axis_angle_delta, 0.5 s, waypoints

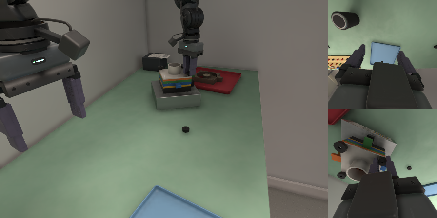R 309 -240 152, 0 0 -100, -96 27 0, 24. L 251 390 269, 0 0 -100, 0 -100 0, 94. Base. Camera -56 527 453, 47 -73 -50, -84 -54 -2

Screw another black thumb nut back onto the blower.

right position: -0.1 0.0 -0.2; rotation: 0.00 0.00 -1.00 64.2; gripper: 0.0
left position: 0.0 0.0 0.0
base: 0.0 0.0 0.0
